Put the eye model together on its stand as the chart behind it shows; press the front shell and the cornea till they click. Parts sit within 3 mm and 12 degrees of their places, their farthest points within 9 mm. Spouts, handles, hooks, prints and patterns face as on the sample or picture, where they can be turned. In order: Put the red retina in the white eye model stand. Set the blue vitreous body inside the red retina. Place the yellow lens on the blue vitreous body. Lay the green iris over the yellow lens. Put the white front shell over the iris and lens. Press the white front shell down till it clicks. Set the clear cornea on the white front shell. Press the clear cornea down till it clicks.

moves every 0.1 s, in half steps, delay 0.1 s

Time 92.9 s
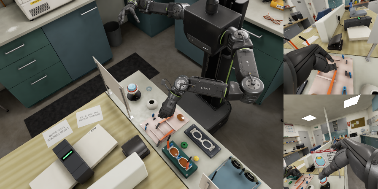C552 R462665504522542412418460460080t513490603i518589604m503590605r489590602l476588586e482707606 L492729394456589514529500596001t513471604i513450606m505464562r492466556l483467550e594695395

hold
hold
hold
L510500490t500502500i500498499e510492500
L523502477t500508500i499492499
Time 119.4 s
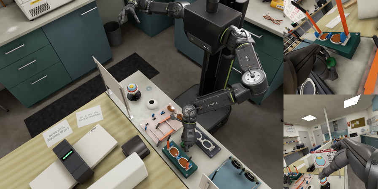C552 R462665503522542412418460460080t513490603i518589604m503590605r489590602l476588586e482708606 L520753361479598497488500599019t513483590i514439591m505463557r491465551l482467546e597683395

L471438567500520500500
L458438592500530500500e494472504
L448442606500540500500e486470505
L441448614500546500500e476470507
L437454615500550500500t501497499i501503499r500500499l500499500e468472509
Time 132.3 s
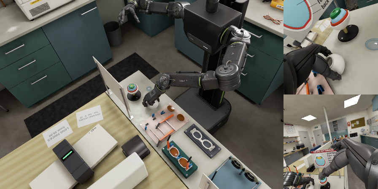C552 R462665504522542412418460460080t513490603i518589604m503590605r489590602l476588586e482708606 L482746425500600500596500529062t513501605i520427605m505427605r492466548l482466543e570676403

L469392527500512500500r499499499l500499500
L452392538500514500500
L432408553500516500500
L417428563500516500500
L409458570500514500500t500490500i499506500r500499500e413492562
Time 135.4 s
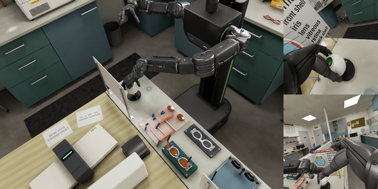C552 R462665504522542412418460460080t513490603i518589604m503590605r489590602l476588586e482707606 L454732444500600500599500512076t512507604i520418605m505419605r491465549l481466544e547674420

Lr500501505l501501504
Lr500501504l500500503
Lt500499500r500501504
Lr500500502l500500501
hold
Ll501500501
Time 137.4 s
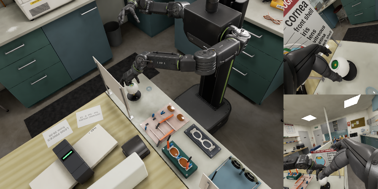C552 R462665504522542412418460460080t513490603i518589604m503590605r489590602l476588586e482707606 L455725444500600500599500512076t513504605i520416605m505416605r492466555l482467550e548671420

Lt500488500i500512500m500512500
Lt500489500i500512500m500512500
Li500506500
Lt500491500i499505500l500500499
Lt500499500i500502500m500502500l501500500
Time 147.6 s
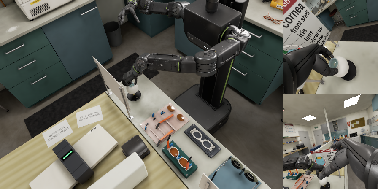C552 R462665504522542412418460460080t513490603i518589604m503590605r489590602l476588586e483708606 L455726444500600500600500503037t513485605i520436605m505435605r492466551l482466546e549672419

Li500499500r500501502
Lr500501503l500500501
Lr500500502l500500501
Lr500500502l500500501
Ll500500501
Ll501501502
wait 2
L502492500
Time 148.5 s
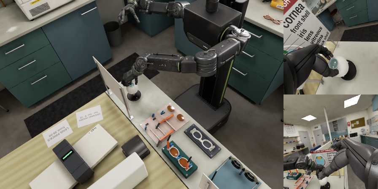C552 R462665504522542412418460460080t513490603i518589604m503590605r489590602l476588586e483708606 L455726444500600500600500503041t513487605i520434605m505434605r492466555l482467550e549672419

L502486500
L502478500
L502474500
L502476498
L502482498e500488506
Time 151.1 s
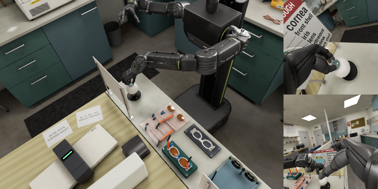C552 R462665504522542412418460460080t513490603i518589604m503590605r489590602l476588586e482707606 L455723444500600500600500503015t512474604i520447605m505447605r492466556l482467550e549670419

L504522500
L504526500
L504532500t501500500m500499502
L504536500m500499503
hold
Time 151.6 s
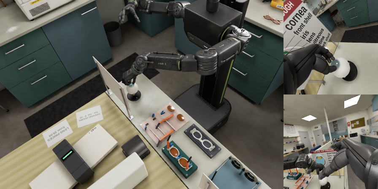C552 R463665504522542412418460460080t513490603i518589604m503590605r489590602l476588586e482707606 L455724444499600500600501503016t512475604i520446606m505447603r492466556l482467550e548671419

L504534498i500501500m500496503
Lt502493499i499504499m500499502r500500499
Lt502492498m500500501r500500498l500500498
Lr500500497
hold
L502526498r500499498l500499498
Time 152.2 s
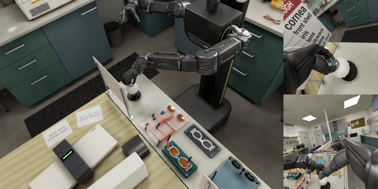C552 R463665504522542412418460460080t513490603i518589604m503590605r489590602l476588586e482708606 L455724444499600500600501503016t511475604i520446606m505447602r492466553l482467548e548671419

L502516498r500499498
L502504498l501499498
L504494498t502494499m500500502r500500498
L504490498t502495499i500502499m500498502r500500499
L504490498t501503500i500496500m500493502r500500501l500500501
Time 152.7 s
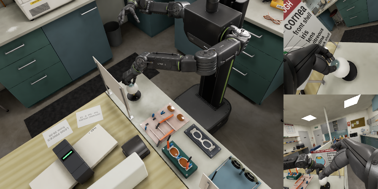C552 R462665504522542412418460460080t513490603i518589604m503590605r489590602l476588586e482707606 L455724444500600500600500503014t512474604i520448605m505447604r492466550l482466546e549671419

L504492500t500512501i500488501m501489502r500500503
Lt500515501i500486501m501489501r500500503
Li500491500m500493500r500500503l500500501
Ll500500501
Ll500500501
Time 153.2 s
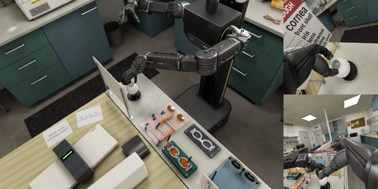C552 R462665504522542412418460460080t513490603i518589604m503590605r489590602l476588586e482707606 L455723444500600500600500503041t513488604i520434606m505434605r492466554l482466548e549670419

Lr500501501l500500501
L504502500l500500501
L504508500
L504514500l501501502
L504518498
L502516498l500501501
hold
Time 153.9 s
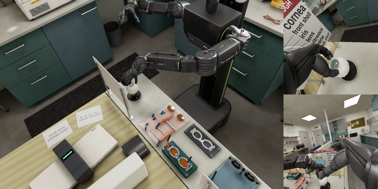C552 R462665504522542412418460460080t513490603i518589604m503590605r489590602l476588586e482707606 L455725444500600500600500503042t513488604i520434606m505434605r492467555l482467550e549672419

hold
hold
Lt500495500i500505500m500505500
hold
L504498500t500495500i500506500m500505500
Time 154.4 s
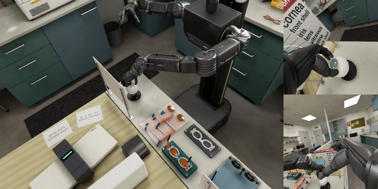C552 R462665504522542412418460460080t513490603i518589604m503590605r489590602l476588586e482707606 L455726444500600500600500503035t513485605i520437606m505437605r492467555l482467550e548672419

Lt500496500i500504500m500504500
Lt500499500i500501500m501500500
Lm500499500r500499499l501500499
hold
L504496500t500497500i500502500m500502500
Lm500502500r500500499l500500499
L504494500
L504494500i500503499
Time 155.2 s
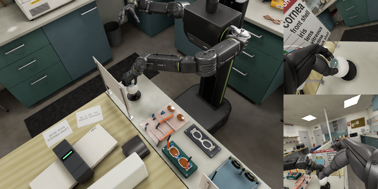C552 R462665504522542412418460460080t513490603i518589604m503590605r489590602l476588586e482707606 L455726444500600500600500503031t513483605i520440606m505439605r492466554l482467549e549672419

hold
hold
Li499501500
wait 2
Lt500499500i500501500
Lt500501500m500501500
Li500499500m500499500
Lt500502500i500498500m500498500
Lt500503500i500497500m500497500
Lt500504500i500497500m500496500
L502498500t500505500i500494500m500494500r500500501l500500501
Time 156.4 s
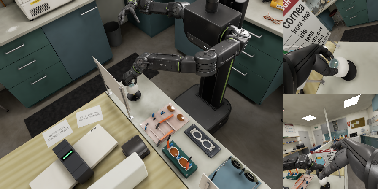C552 R462665504522542412418460460080t513490603i518589604m503590605r489590602l476588586e482707606 L455725444500600500600500503035t513485605i520438606m505437606r492466554l482467548e549672419

Lm500496500
Lr500500501l500500501
hold
L504490500t500504500i500496500m500496500r500500501
L504474500t500509500i500490500m500490500e502484504
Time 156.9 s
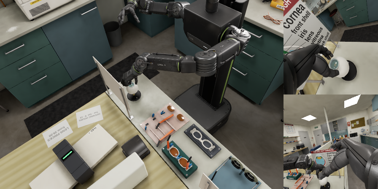C552 R462665504522542412418460460080t513490603i518589604m503590605r489590602l476588586e482707606 L455725444500600500600500503046t512490605i520432606m505432606r492466555l482467550e549672419

L512458499t500514500i500486500m500486500
L530448495t500516499i500487500m500484500
L546450494506496502500t500513498i500490499m500487499
L557458488518488509500i500493498
L557470488528480511500
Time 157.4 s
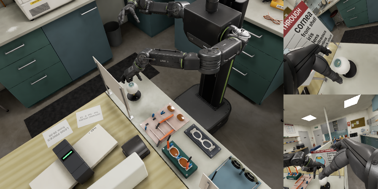C552 R462665504522542412418460460080t513490603i518589604m503590605r489590602l476588586e482708606 L460716444499600503600501505081t512510603i520413605m505411605r492466556l482467550e554666416

L555476488535474513500m500499500
L552482490537472514500
L550484490537470516500i500497499e566504459
L550486490537470516500e566506463
L550486490537472516500e568508465
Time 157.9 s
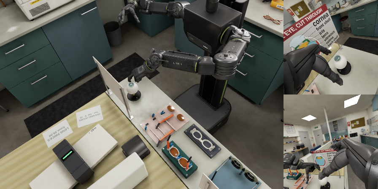C552 R462665504523542412418460460080t513490603i518589604m503590605r489590602l476588586e482708606 L470712442485596525596508526081t512511603i520412605m505410605r492466556l482467550e568667406

L550486490539472516500
L550486490539472516500
L550488490539472516500
L552488490537472516500
L552490492537472516500
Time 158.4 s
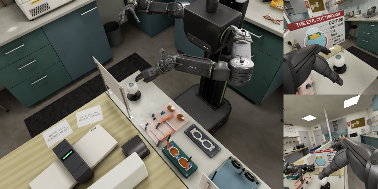C552 R462665504523542412418460460080t513490603i518589604m503590605r489590602l476588586e482708606 L479709441467583545588509547081t512511603i520412605m505410605r492466556l482467550e582671400

L552490492537472516500
L550490492539472516500
L550490492539472516500
L552490494535474513500
L556488492530478511500
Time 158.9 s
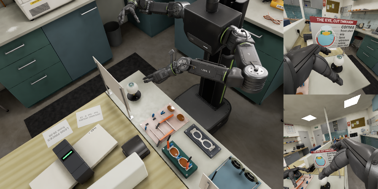C552 R462665504522542412418460460080t513490603i518589604m503590605r489590602l476588586e482708606 L488707440449565556576504565081t512511603i520412605m505410605r492466556l482467550e596679396

L550490494522484509500
L536492496
L520496499
hold
hold
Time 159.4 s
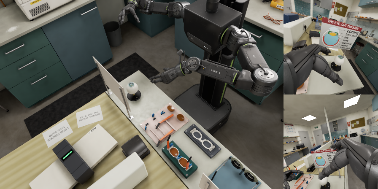C552 R462665504522542412418460460080t513490603i518589604m503590605r489590602l476588586e482707606 L495705439442557558571500570081t512511603i520412605m505410605r492466556l482467550e604683395

hold
hold
L504498500
hold
hold
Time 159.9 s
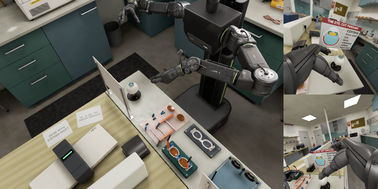C552 R462665504522542412418460460080t513490603i518589604m503590605r489590602l476588586e482707606 L495705439442557558571500570081t512511603i520412605m505410605r492466556l482467550e604683395

hold
hold
hold
hold
hold
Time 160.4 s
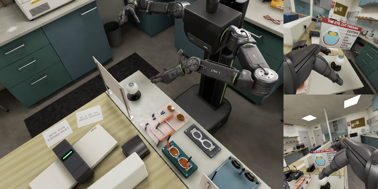C552 R462665504522542412418460460080t513490603i518589604m503590605r489590602l476588586e482707606 L495705439442557558571500570081t512511603i520412605m505410605r492466556l482467550e604682395

done
